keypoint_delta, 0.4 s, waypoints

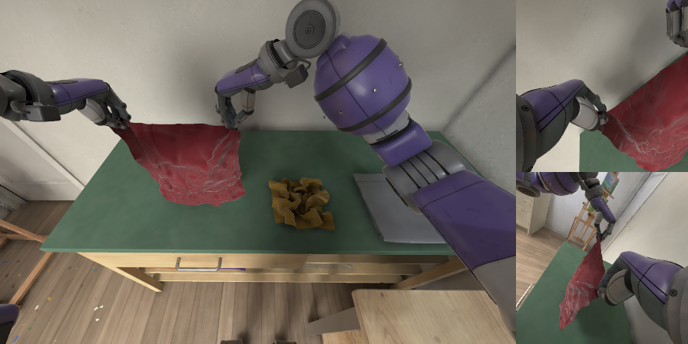R -53 249 356, -15 99 4, -95 -15 27, 0, tips 14 47 121, 16 58 125, 4 50 122, -13 51 122. L -299 249 357, 4 96 29, -14 29 -95, 0, tips 18 -47 122, 23 -55 126, 4 -47 123, -13 -47 122. Base. Head 0 49. Camera 718, 0 75 66, 100 0 0

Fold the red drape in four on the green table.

R500502483t505520489i503480492m500498499r500501500 L499502484t501476486i497518492m500505497r500500500 B500500500
